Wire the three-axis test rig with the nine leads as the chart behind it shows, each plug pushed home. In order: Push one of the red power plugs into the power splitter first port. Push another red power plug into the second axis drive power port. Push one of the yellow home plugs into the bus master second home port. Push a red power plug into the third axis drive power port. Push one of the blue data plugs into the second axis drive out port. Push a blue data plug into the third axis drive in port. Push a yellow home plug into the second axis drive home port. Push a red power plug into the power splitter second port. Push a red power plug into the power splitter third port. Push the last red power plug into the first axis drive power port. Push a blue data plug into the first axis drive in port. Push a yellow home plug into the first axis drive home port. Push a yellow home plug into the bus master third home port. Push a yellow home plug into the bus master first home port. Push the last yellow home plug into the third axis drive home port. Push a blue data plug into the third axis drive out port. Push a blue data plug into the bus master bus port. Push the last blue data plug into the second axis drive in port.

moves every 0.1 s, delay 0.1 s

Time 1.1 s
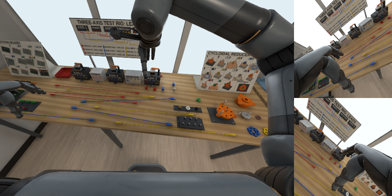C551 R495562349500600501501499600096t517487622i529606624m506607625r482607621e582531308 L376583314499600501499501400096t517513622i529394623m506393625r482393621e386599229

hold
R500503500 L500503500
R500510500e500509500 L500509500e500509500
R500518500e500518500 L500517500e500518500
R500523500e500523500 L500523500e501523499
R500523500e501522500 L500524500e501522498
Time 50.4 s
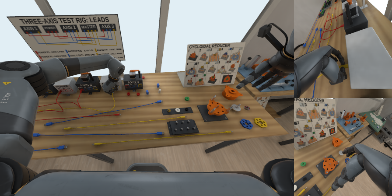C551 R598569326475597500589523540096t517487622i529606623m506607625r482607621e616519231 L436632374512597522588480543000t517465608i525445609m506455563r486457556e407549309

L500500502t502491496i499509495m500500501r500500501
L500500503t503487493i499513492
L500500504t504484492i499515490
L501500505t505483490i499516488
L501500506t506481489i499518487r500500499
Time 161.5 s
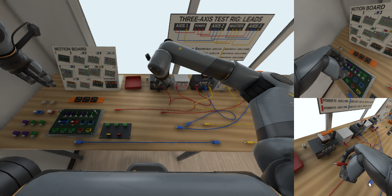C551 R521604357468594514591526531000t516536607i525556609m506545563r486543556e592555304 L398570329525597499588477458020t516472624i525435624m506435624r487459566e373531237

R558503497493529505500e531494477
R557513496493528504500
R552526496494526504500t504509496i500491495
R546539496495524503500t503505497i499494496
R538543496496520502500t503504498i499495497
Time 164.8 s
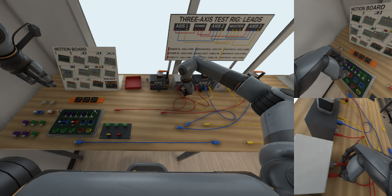C551 R560632374471592527584538462000t516535607i525555609m506545563r486543556e598565298 L398570328525597499588477458020t516472624i525435624m506435624r487459566e373531237

R500500508t502511495i499490494
R500500506t502510496i499491495
R500500504t502506498i499494497
R500500503t503505498i500495497
Ri500494497
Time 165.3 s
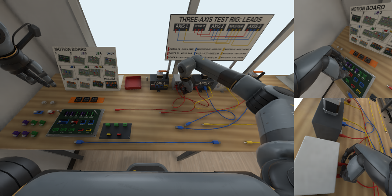C551 R560632377471592527584538462000t516535607i525556609m506545563r486543556e596565300 L398570329525597499588477458020t516472624i525435624m506435624r487459566e373531237

R500500502t503506497i499493496
Rt503508497i499492496
Rt503509496i499491495
Rt503512495i499488493
R499500502t505518490i499483488m500499501r500500501
R499500503t505520488i498481486
R499500504t506520488i499480485
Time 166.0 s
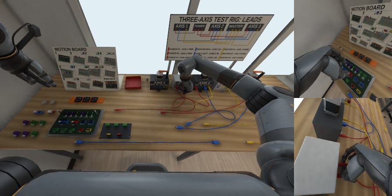C551 R559632378471592527584538462000t515536607i525556609m506545564r486543557e596565300 L398570329525597499588477458020t516472624i525435624m506435624r487459566e373531237

Rt506519489
R498499504m500501499r500500499
R497499505
R497499507
R496499509
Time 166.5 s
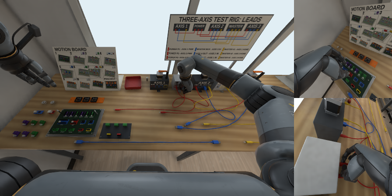C551 R559632379471592527584538462000t514538607i525556609m506545563r486543556e595566301 L398570329525597499588477458020t516472624i525435624m506435624r487459566e373531238

R496499510
R496499510
R495499511
R495499512
R495499512 L498502502
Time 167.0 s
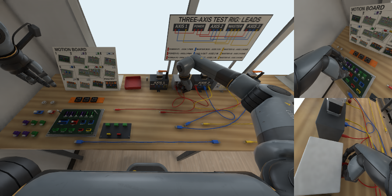C551 R559633381471592527584538461000t512539606i525556609m506545563r486543556e592566303 L398570329525597499588477458020t516472624i525435624m506435624r487459566e372531238

R495499511
hold
hold
R494498507
R494497504
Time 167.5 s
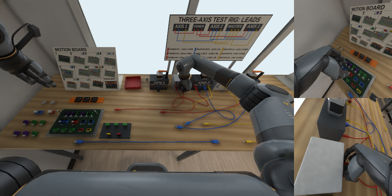C551 R559633382471592527584538461000t511540605i525556609m506545563r486543556e592566303 L397570329525597499588477458020t516472624i525435624m506435624r487459566e372531238

hold
R495498504 L499501502
R495498506 L499501502
R495498508
R495498509 L499501502
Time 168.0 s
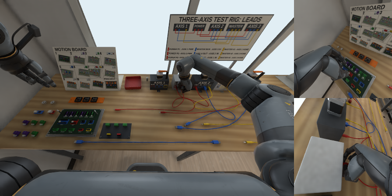C551 R559633381471592527584538461000t511540606i525556609m506545563r486543556e592566303 L398570329525597499588477458020t516472624i525435624m506435624r487459566e372531238

R495498511
R495499509
R495498509
R494499509
R493499509
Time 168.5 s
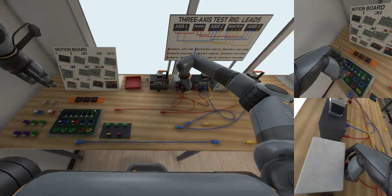C551 R559632382471592527584538461000t511540606i525556609m506545563r486543556e591566304 L398570329525597499588477458020t516472624i525435624m506435624r487459566e372531238

R494500509
R495501508
R497501508
L498502503
R498500509
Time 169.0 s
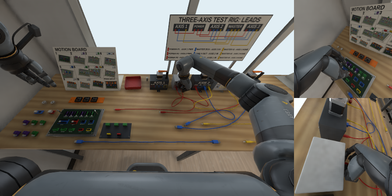C551 R559632382471592527584538461000t511540605i525556609m506545563r486543556e592566304 L398570329525597499588477458020t516472624i525435624m506435624r487459566e373531238

R499499509
R498498509 L500502504
R497497509
R495497509
R494497509
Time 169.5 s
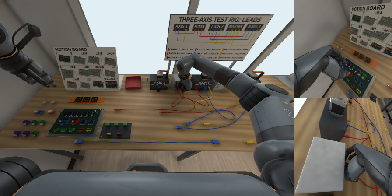C551 R559632382471592527584538461000t511540606i525557609m506545563r486543556e592565304 L398570329525597499588477458020t516472624i525435624m506435624r487459566e372531238

R494498509
R494499509
R495499508
R496499508
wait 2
R498499506t505509496i499489494
R500500503t499500500i500499500
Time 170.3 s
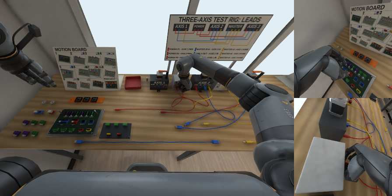C551 R559632382471592527584538461000t511540606i525557609m506545563r486543556e592565303 L398570329525597499588477458020t516472624i525435624m506435624r487459566e372531238

R501500502t500499500i500501500
R502501502t500498500i500501500
Rt501498500i500501500
R502501499t501497500i500502500 L501500500
R502501499500501500500t503494501i500504499m500499504r500499504 L501499500
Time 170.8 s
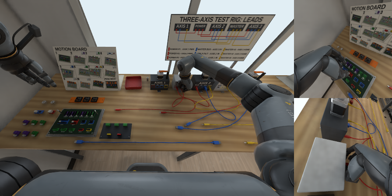C551 R560632382471592527584538462000t511537606i525559610m506545563r486543556e593565302 L398570329525597499588477458020t516472624i525435624m506435624r487459566e373531237

Rt506493501m500498507r500497506 L501499501
Rt507493501m500499508r500498507
R501498499t506495501m500500507r500499506
R503490498t506492501i500503500m500500505r500500504
R505481494500499500500t505493501r500500503 L499500499
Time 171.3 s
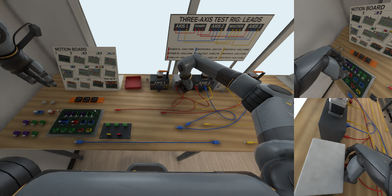C551 R560632381471592528584538462008t516529607i525563609m506544572r487541564e594565301 L398570329525597499588477458020t516472624i525435624m506435624r487459566e373530238

R506473483500496500500t504494501m500500502
R507471470501493499500
R504478457502487498500t498502500
R497487451503481497500t497504500
R490496459503476496500t497504500
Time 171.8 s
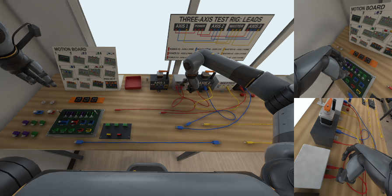C551 R563620366469592526590537476014t520524608i526565609m506544575r487541566e609557289 L398570329525597499588477458020t516472624i525435624m506435624r487459566e373531237

R485501471503473495500
R482504479504472495500
R481504483504472495500
R481504483504473495500
R481504483504473496500
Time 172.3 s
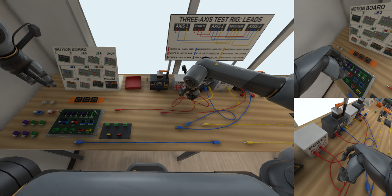C551 R554621352467593517593528525011t518527608i526565609m506544575r487541566e614553282 L398570329525597499588477458020t516472624i525435624m506435624r487459566e373531237

R482504483505473496500
R481504483505473496500
R481504483504473495500
R481505483504472495500
R482504484505473496500
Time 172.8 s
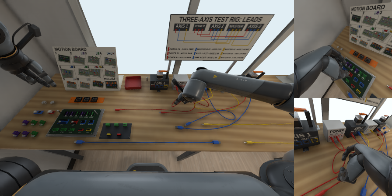C551 R544623343470595509570516570011t518527608i526565609m506544575r487541566e616552278 L398570329525597499588477458020t516472624i525435624m506435624r487459566e373531237

R482504484505474496500
R484504486504477496500
R487503489503482497500
R492501492502488498500
R495501495501493499500
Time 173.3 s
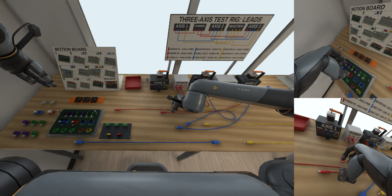C551 R536625336474597504536506593011t518527608i526565609m506544575r487541566e617551276 L398570329525597499588477458020t516472624i525435624m506435624r487459566e373531237

R498501498500497500500
hold
hold
hold
R500499500
hold
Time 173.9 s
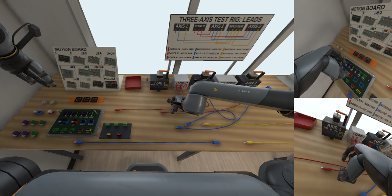C551 R535625335475597503532505594011t518527608i526565609m506544575r487541566e617551275 L398570329525597499588477458020t516472624i525435624m506435624r487459566e373531237

hold
R500500500
R499501500t500501500i500498500
R494507500t500501499i500498499
R489514500t500508497i499492497m500500498r500500498
R484520501t500501500i500499500m500500501r500500501
R481523501t500506498i499494498m500500499r500500499
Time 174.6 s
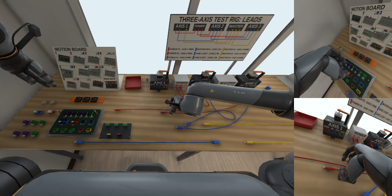C551 R532629335475597503533505594005t518531606i525561607m506544574r487541565e615556280 L398570329525597499588477458020t516472624i525435624m506435624r487459566e373531237

R483525501500501500500t499498501i500503502m500500501r500500501
R487525500t500498501
R494518500
R498511500
hold
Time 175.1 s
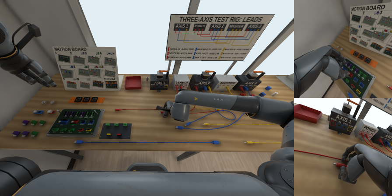C551 R525641335475597504533505594007t517530607i525562608m506544575r487541566e610565285 L398570329525597499588477458020t516472624i525435624m506435624r487459566e373531237

hold
Ri500502502
hold
hold
Ri500503503
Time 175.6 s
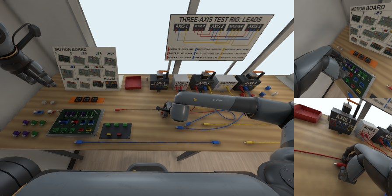C551 R525641336475597504533505594007t517529608i525562608m506544575r487541566e610565285 L398570329525597499588477458020t516472624i525435624m506435624r487459566e373531237

hold
Rt500504500i500499502
R501503499t500505500i500496501
Rt500505500
R501503499i500496500
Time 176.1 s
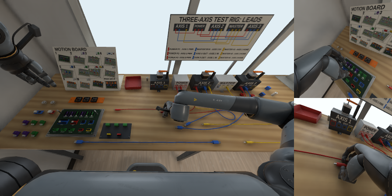C551 R525641336475597504533505594003t518533608i525560609m506544575r487541566e610565285 L398570329525597499588477458020t516472624i525435624m506435624r487459566e373531237

Rt500503500i500501500 L500500500
Ri500501500
Rt500500499i500498499
Rt500502497i499494498m500500497r500500498
Rt501505497i500491497r500500497
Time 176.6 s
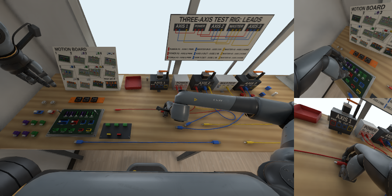C551 R525641336474597504533505594000t518535607i525560608m506544575r487541566e610565285 L398570329525597499588477458020t516472624i525435624m506435624r487459566e373531237

Rm500500497
Rm500500497r500500497
Rt501506498m500500497r500500497
Rm500500497
Ri499493497m500500497r500500497
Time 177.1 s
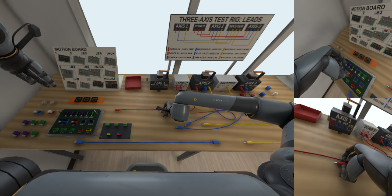C551 R525641336474597504533505594000t517536607i525557608m506544570r487541562e610565285 L398570329525597499588477458020t516472624i525435624m506435624r487459566e373531237

Rm500500497
hold
Rm500500497r500501498
R500499498t501508496i499491495m500500497r500501498
R500496498t501509496i499490495
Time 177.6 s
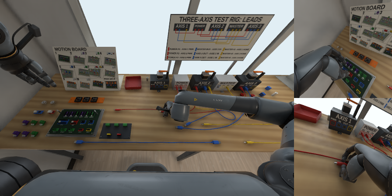C551 R525641336474597504533505594000t517536607i525557608m506544566r487541558e610565285 L398570329525597499588477458020t516472624i525435624m506435624r487459566e373531237

R500489499t502509496m500501498r500501499
R501480500r500501499
R504471501499504501500t502508497i499492496
R510465504498511502500
R517470507496518503500
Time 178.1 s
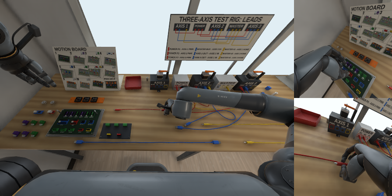C551 R526631336474596504537506593000t516536607i525556609m506545563r486543557e612559283 L398570329525597499588477458020t516472624i525435624m506435624r487459566e373531237

R523483509495524503500t502509495i499491494
R526492510494528504500
R527495511494529504500t502510495i499489494
R527496510494529504500
R526495510495528504500
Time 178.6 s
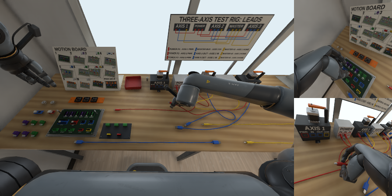C551 R539623341469595509574518564000t516536607i525556609m506545563r486543557e614556282 L398570329525597499588477458020t516472624i525435624m506435624r487459566e373531237

R526495510495528504500
R527496510494528504500
R527497510494528505500
R526497510494528505500
R526501511494528504500
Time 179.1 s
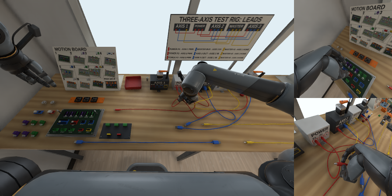C551 R553621346467593516594531516000t516536607i525556609m506545563r486543557e614556281 L398570329525597499588477458020t516472624i525435624m506435624r487459566e373531237

R526507514494528504500
R523511514495525503500
R519513512496521502500
R514511508498515502500
R509507505499509501500
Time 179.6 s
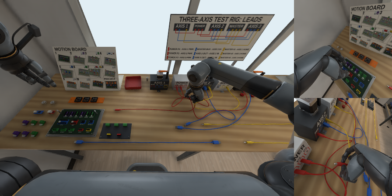C551 R565626353469593521588536470000t516536607i525556609m506545563r486543557e612560283 L398570328525597499588477458020t516472624i525435624m506435624r487459566e373531237

R504503503499505501500t503509496i499491495
R501501501t503505498i500494497
Rt503504498i500495497
hold
Rt502505498
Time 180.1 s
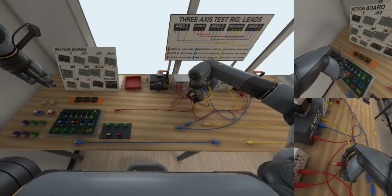C551 R567627354469593522586537464000t517535607i525556609m506545563r486543557e612561284 L398570328525597499588477458020t516472624i525435624m506435624r487459566e373531237

hold
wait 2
Rt501506498
hold
Ri499494497
hold
